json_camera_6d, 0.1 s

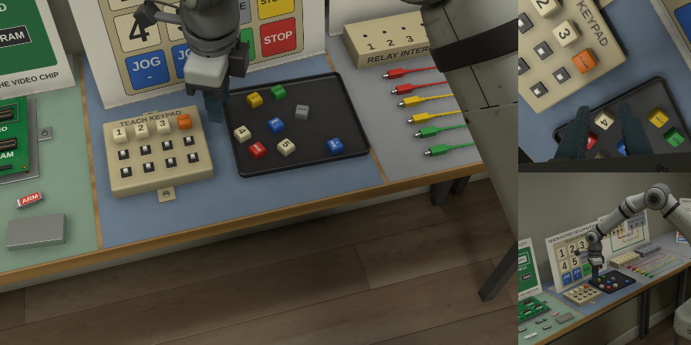R -58 -99 826, 1 57 82, 22 -80 56, 29. Camera 685, -2 -57 -82
{"arm": {"position": [-0.058, -0.099, 0.826], "rotation": [-0.976, -0.170, 0.133, 0.215, -0.802, 0.557], "gripper": 0.029}}

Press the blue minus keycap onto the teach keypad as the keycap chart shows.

{"arm": {"position": [-0.006, -0.099, 0.832], "rotation": [-0.775, -0.513, 0.371, 0.632, -0.641, 0.435], "gripper": 0.029}}
